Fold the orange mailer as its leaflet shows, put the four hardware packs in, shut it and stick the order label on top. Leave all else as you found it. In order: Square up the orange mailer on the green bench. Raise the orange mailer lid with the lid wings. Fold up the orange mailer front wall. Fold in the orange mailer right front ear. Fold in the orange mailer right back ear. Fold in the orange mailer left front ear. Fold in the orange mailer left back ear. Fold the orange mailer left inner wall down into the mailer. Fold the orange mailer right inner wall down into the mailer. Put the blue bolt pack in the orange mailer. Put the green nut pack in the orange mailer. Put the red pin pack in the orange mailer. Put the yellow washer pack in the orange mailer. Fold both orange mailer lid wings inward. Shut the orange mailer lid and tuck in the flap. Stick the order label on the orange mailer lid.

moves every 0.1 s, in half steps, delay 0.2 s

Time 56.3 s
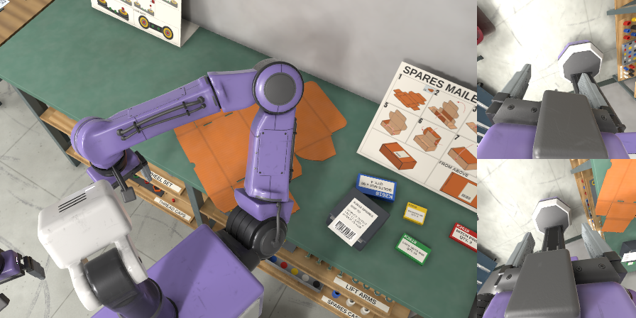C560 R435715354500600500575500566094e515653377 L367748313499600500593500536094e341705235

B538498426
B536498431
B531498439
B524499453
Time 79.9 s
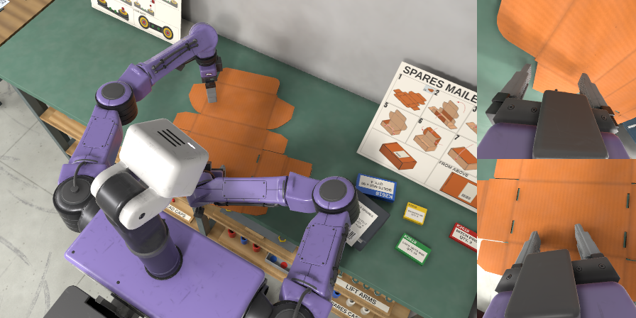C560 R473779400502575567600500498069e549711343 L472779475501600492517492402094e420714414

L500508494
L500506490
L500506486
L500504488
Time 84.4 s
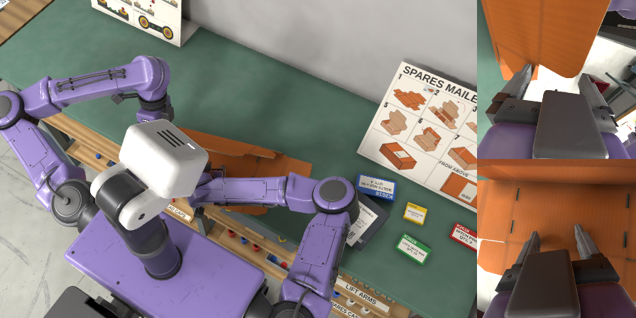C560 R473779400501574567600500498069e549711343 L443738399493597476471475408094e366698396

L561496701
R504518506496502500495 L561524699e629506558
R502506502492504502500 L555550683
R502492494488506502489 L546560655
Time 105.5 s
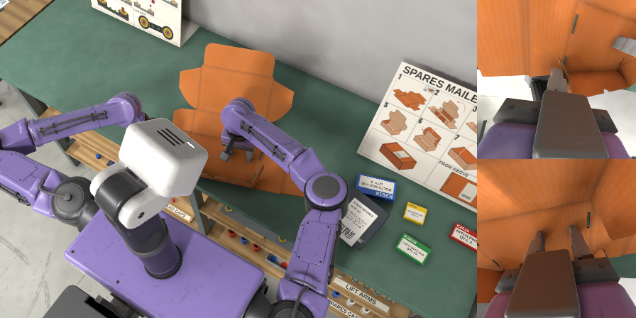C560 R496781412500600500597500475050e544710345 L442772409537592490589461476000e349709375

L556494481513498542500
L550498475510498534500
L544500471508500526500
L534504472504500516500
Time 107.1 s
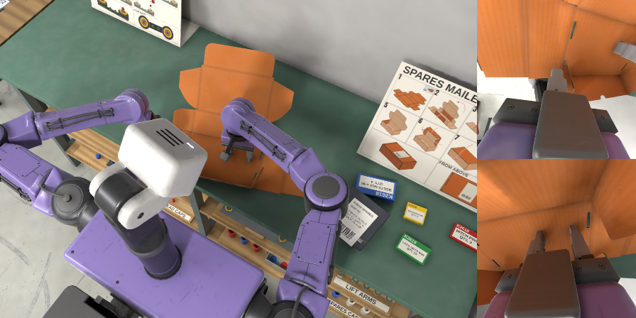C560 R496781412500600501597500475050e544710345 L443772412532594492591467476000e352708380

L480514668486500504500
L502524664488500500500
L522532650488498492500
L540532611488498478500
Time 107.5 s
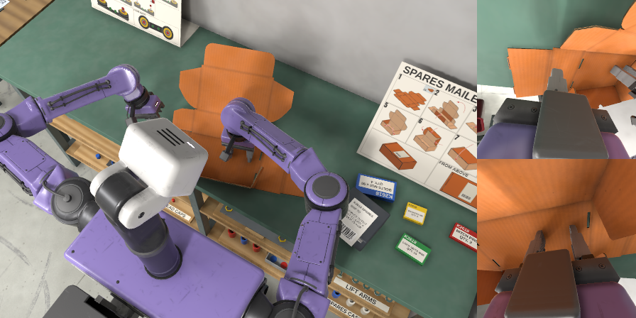C560 R496781412500600500597500475050e544710345 L436773435532594485591465478000e356706386

Re498510500 L553528563485496460500e549514543
L548516509487494458500
L527494464494496472500
L513476442500498490500
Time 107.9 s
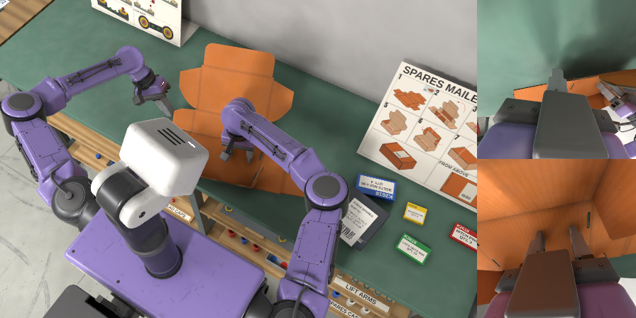C560 R496781412500600500597500475050e544710346 L441777451540589479588456481000e369704399

L513462432502500504500
L521460438504502516500
L531462444504502526500
L541470451509504536500
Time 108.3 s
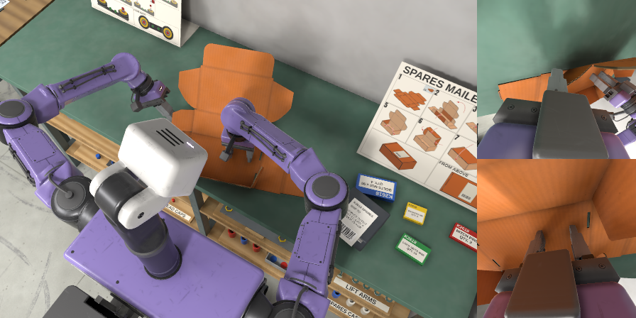C560 R496781412500600500597500475050e544710345 L444773443550584479583447483000e364705395

L551476459511504546500
L558482467513506550500
L560490477513506552500
L560496487513506548500
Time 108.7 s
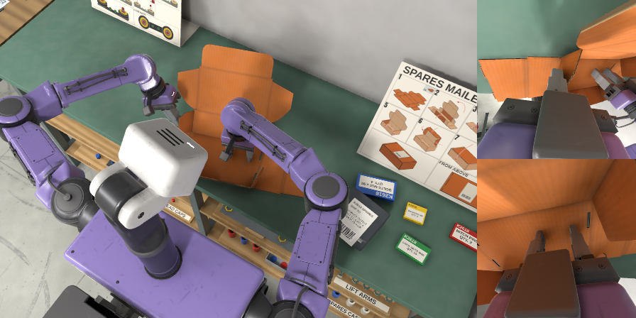C560 R496781412500600500597500475050e544710346 L451768435532593482591465480000e365703396

L558500493511504542500
L556504501508504534500
L552510505506502524500e580484535
L544512509504502516500e564492525
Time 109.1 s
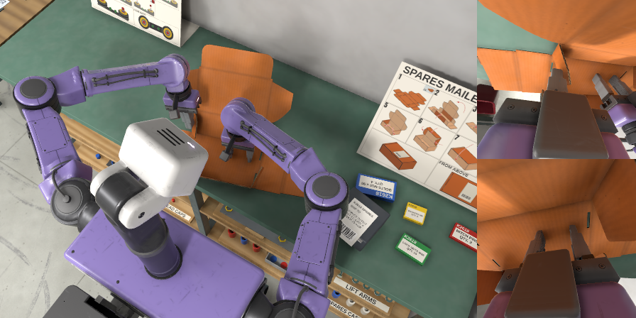C560 R496781412500600500597500475050e544710346 L460767432507599488596491475000e379697405

L534514512e546502517
L522512510
hold
hold
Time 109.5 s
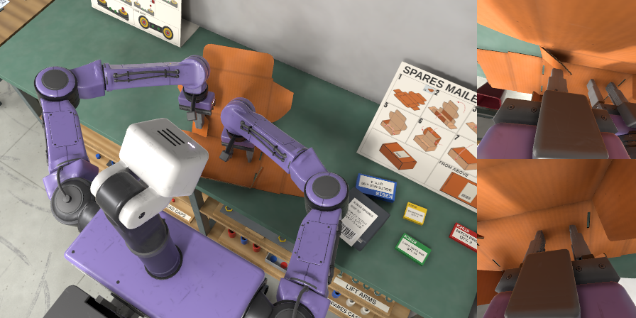C560 R496781412500600500597500475050e544710346 L466769433497599490597500474000e391695410

L502504504
hold
hold
hold
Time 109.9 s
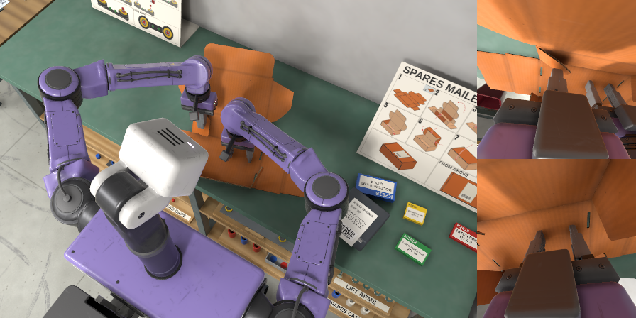C560 R496781412500600500597500475050e544710346 L467769434497599490597500474000e392695411

hold
hold
L500504502
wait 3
L486496496500500498500
L468490492498498494500
L448488493496498482500
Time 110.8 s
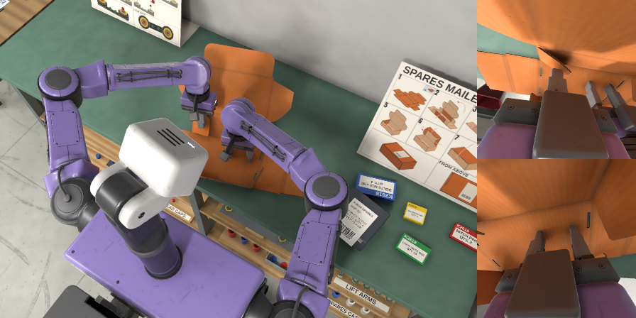C560 R496781412500600500597500475050e544710346 L467769434497599490597500474000e392696411

L434490499492496468500
L428498509485496452500
L424504517485494446500
L420506519491496460500
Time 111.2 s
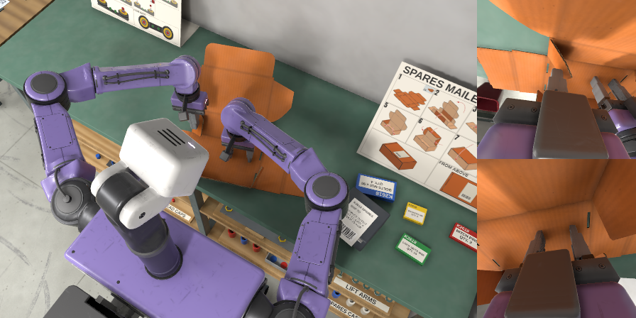C560 R496781412500600500597500475050e544710346 L461768432505599489597492475000e382697407

L416506513502498484510
L410510493508500506509
L404516473512500518540
L399524457516500522540
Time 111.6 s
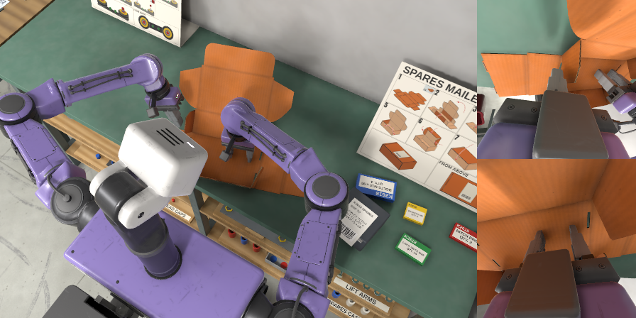C560 R496781412500600500597500475050e544710345 L448768434528595484593469478000e365702396

L397530453516500522540
L409540463516502522539
L424544479512502520500
L450538493508502514500
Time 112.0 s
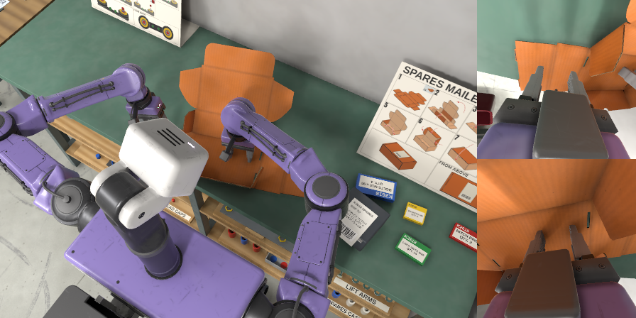C560 R496781412500600500597500475050e544710346 L433771429519598492595480476050e355706385

hold
hold
hold
hold
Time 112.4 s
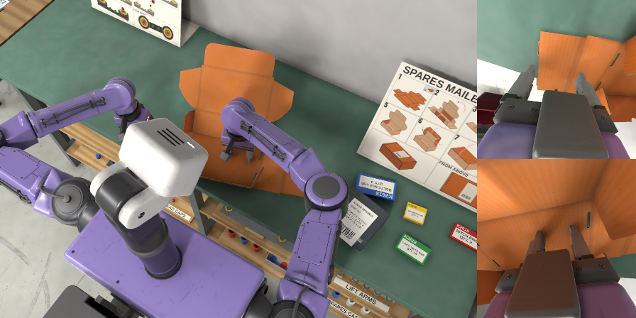C560 R496781412500600500597500475050e544710346 L423776426511599498596489474080e351709378

L504520502
L506534502
L508534500
L510522502
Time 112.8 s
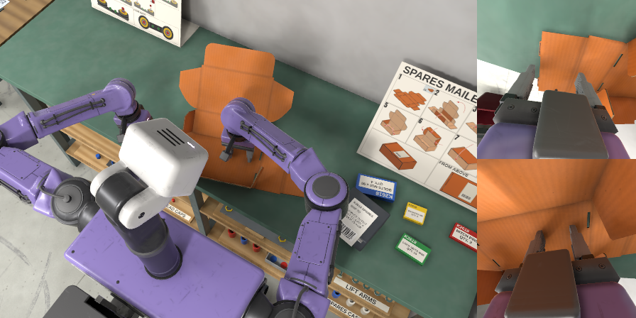C560 R496781412500600500597500475050e544710346 L423777426510599498596489474080e351709378

L514510498
L516504498
L516502498
hold
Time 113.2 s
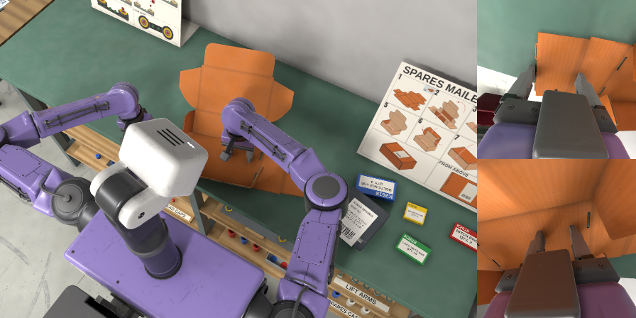C560 R496781412500600500597500475050e544710346 L424781426510599498596490474080e352709379

hold
hold
L508492500
L510480500
L512462500498500496500
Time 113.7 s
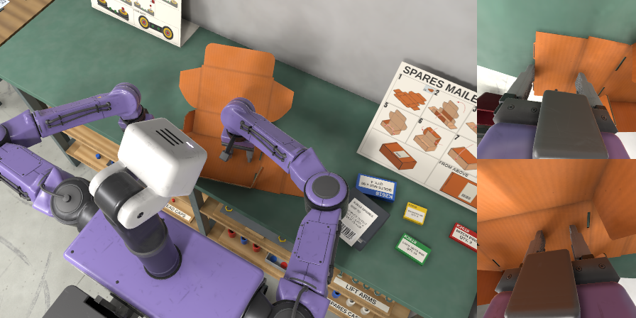C560 R496781412500600500597500475050e544710345 L425781425509600498596491475081e352709380

L518450498498500494500
L528438496496500486500
L540432493496500480500
L548432489494500472500
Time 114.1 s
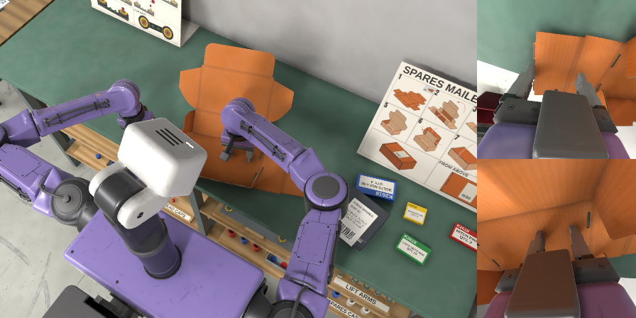C560 R496781412500600500597500475050e544710345 L425777425509600498596491475081e352708380

L556438489492502470500
L558450487492502472500
L552464489494500478500
L514488500498500494500
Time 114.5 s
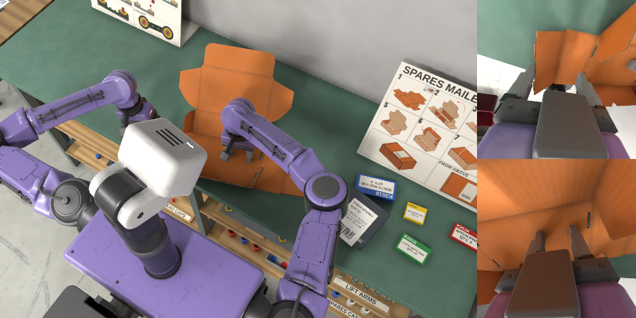C560 R496781412500600500597500475050e544710345 L431765424520598496595480475081e351709379

L470514510502500510500
L434548521506500522500
L420574525508500528500
L438566519506500524500
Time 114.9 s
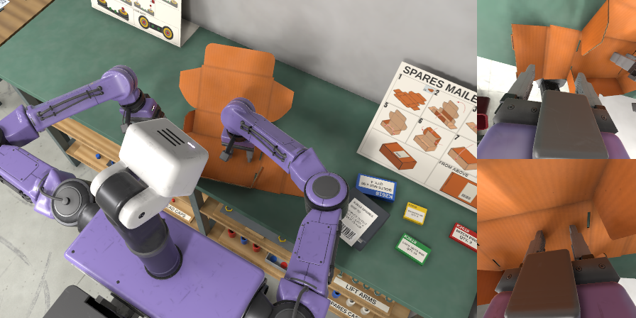C560 R496781412500600500597500475050e544710345 L435762423525597494593474475080e352708379

L464542513
hold
L496506504
hold
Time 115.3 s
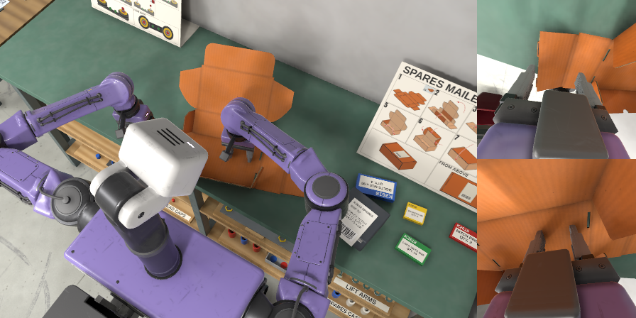C560 R496781412500600500597500475050e544710345 L424771425513599497596487475080e351709377

hold
L502520502500500502500
L506536502500500504500
L512542500
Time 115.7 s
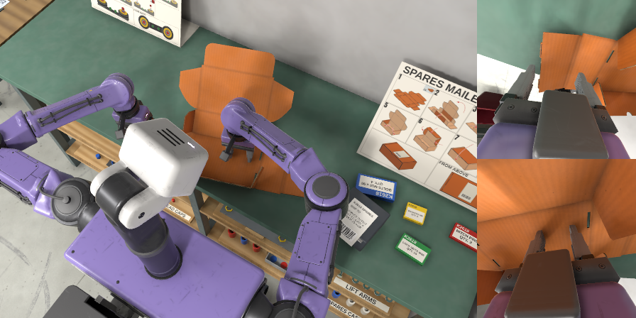C560 R496781412500600500597500475050e544710346 L424772426512599498596488475080e351709377

L518530498
L522508496500500498500
L524488496498500492500
L526470496498500488500
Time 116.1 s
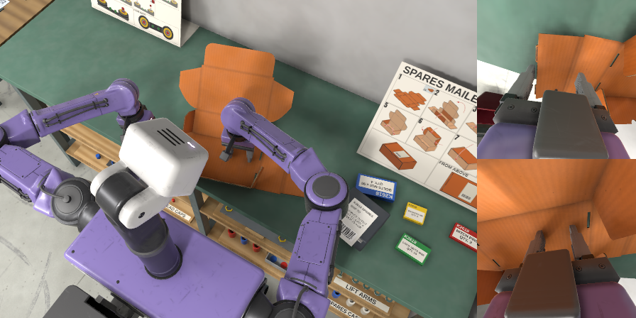C560 R496781412500600500597500475050e544710346 L425777425510599498596490475080e352709379

L532456494496500482500
L540448491494500476500
L540446491492500474475
L526462496494500478500
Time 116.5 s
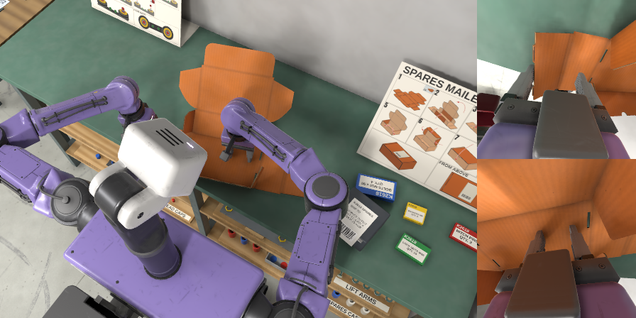C560 R496781412500600500597500475050e544710345 L429772424516599497595484475080e352709379

L510480502496500486462
L494496506
L490502506500500502478
L500498504506500524500
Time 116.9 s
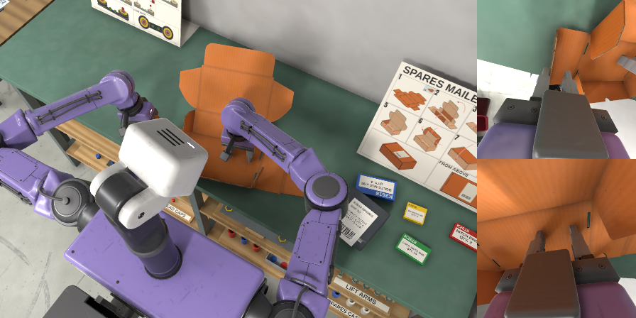C560 R496781412500600500597500475050e544710346 L433766423526596494593473476028e351709377

L516490500511500546500
L532474496513502550500
L538458493511500540500
L542448491
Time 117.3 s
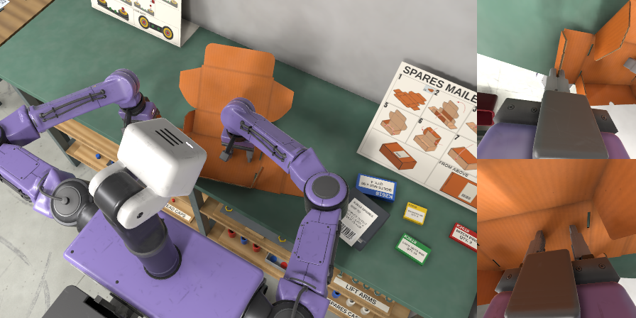C560 R496781412500600500597500475050e544710345 L432765423513599497596486475003e352708380

L548444491
L556448489
L562454487e541478539
L562466487
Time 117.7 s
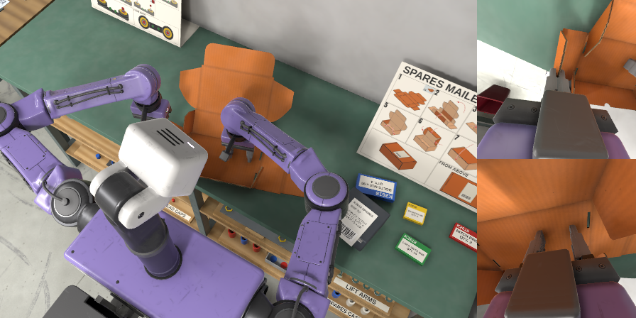C560 R496781412500600500597500475050e544710345 L438757422500600501597500475004e360703390

L558476487
L542488491
hold
hold
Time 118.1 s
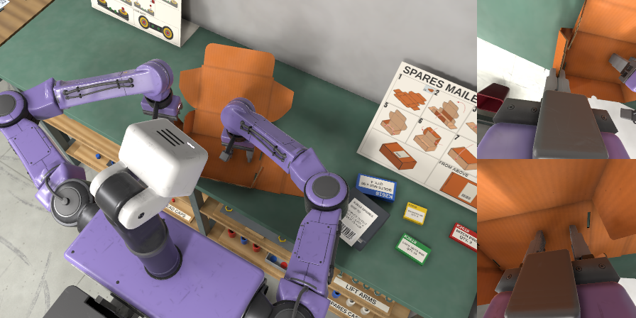C560 R496781412500600500597500475050e544710346 L447751419499600501597501475005e366699396

hold
hold
hold
L502502504500500500500
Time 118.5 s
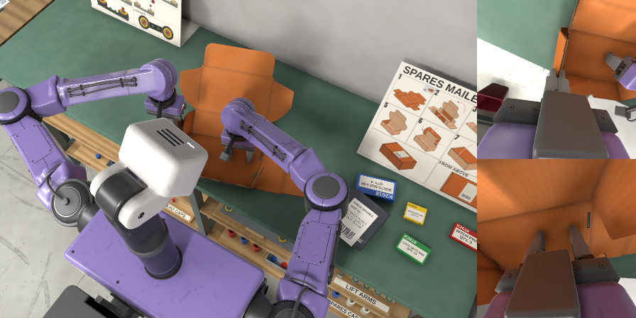C560 R496781412500600500597500475050e544710345 L449750419499600501597501475004e368698398

hold
hold
hold
L502502504500500500500
hold
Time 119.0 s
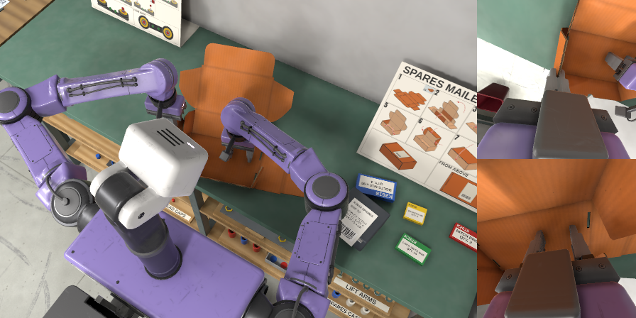C560 R496781412500600500597500475050e544710345 L448750419499600501597501475004e368698398

hold
hold
L502502504500500500520
hold
hold
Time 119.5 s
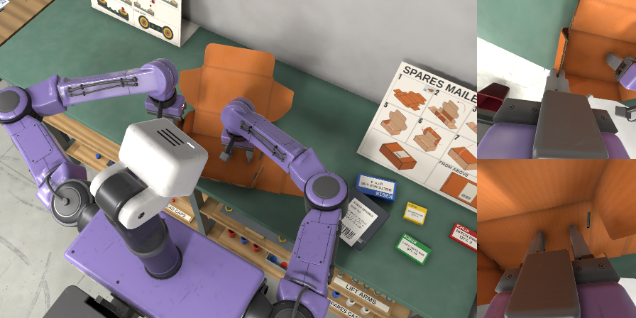C560 R496781412500600500597500475050e544710345 L448750419498600501597502475003e368698398

hold
R500518500 L496500504498500496500
R500502500 L472490510494500484500
R500480498500496500500 L436480519492500468488
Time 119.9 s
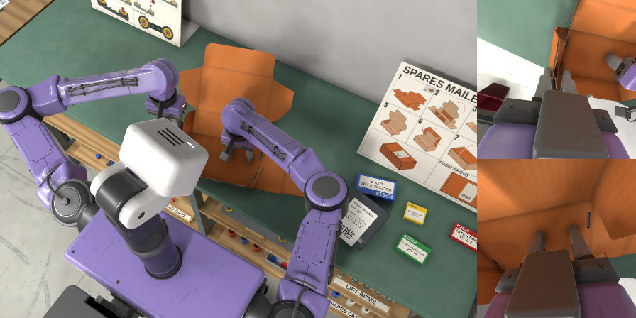C560 R496781412500600500597500475050e544710346 L449750419498600501597502475023e368698398

R500452496500472500500 L386484532487500450500
R498422494500440500500 L347498540485500438487
R500402492500408500500e518474496 L341524538485500440500
R506396492500384500520e520482494 L360548534487500448500
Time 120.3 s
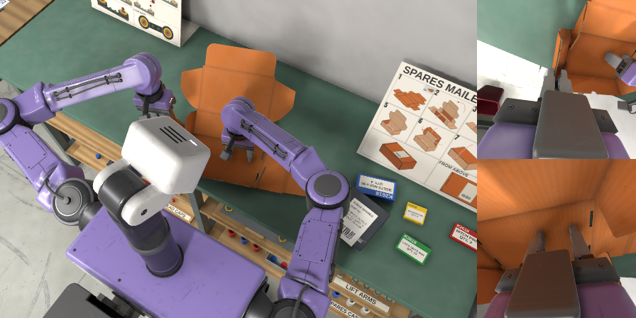C560 R496781412500600500597500476050e545709345 L444748421508600498596492475012e359703389

R526402496498372500500e526488488 L404576523491500464500
R548412495498366502537e534492486 L446592515494500476500
R570432495498370500500e544502479 L476578506
R580454493498374500540e548514473 L490548502
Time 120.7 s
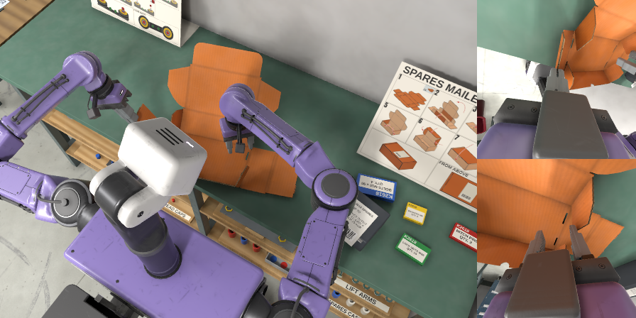C560 R496766411500600500597500523050e548705344 L420752427538592490589460476002e346714367

R582482491500386500514e548526473
R574504489500402500500e542536475
R552512489500432500500
hold
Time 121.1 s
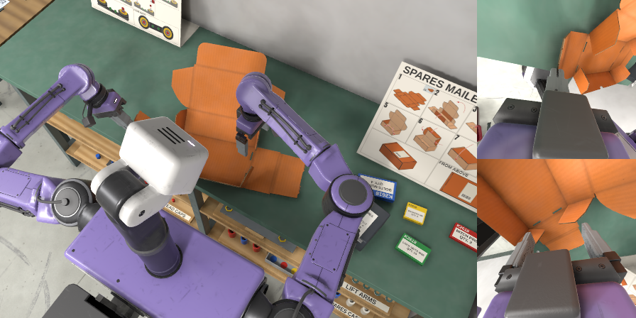C560 R506755410500600500559501581094e555706341 L415762428546588488585453477001e346716364

L502502498500500500500
hold
L500500498
hold
